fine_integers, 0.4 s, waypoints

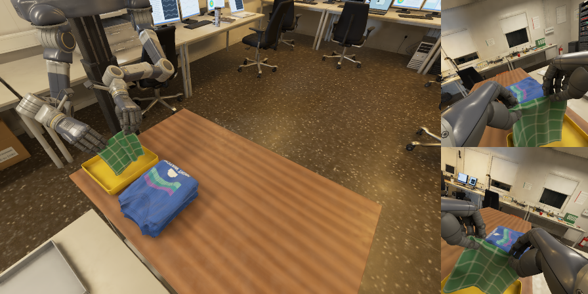R 537 -350 993, 31 39 -86, 94 1 35, 0, tips 16 41 122, 21 57 125, 4 56 125, -13 52 121, -27 54 109. L 536 -254 993, 32 -39 -86, -94 -2 -34, 0, tips 17 -40 123, 21 -55 125, 4 -54 125, -13 -50 122, -28 -51 109. Base. Camera 1228 -529 1514, -46 57 -68, 77 64 1
53701,-35009,99284,-20267,-22093,-8063,0,1623,4139,12228,2139,5670,12474,411,5587,12463,-1261,5156,12131,-2749,5421,10927,53586,-25394,99275,20572,-21771,8129,0,1655,-3958,12338,2141,-5489,12531,385,-5398,12500,-1298,-4956,12185,-2766,-5131,10923,0,0,0

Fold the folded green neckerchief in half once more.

54047,-35049,99290,-20267,-22093,-8063,0,1631,5159,11813,2072,4888,12180,379,5388,12327,-1261,5150,12132,-2706,5486,10926,53963,-25348,99286,20571,-21769,8129,34,1733,-5413,11759,2046,-4508,12143,431,-5074,12286,-1288,-4994,12162,-2757,-5128,10923,1,7,-1
